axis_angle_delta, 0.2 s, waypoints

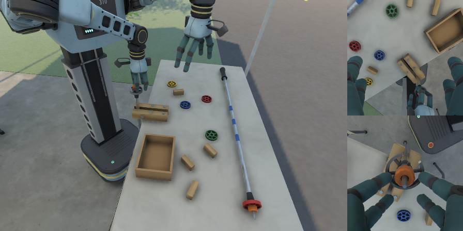R 335 21 929, 0 0 -100, -88 48 0, 35, tips 18 -25 131, 19 26 131, -19 25 131, -19 -25 131. L 562 80 1117, 0 0 -100, 0 -100 0, 112, tips 19 66 131, 19 -66 131, -19 -66 131, -19 66 131. Base. Camera 880 -406 1399, -45 57 -69, 75 66 6

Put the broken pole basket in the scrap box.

right position: 0.1 0.0 0.0; rotation: 0.00 0.04 -1.00 2.2; gripper: 3.5; thumb: 0.0 0.0 0.0; index: 0.0 0.0 0.0; middle: 0.0 0.0 0.0; ring: 0.0 0.1 0.0
base: 0.0 0.0 0.0
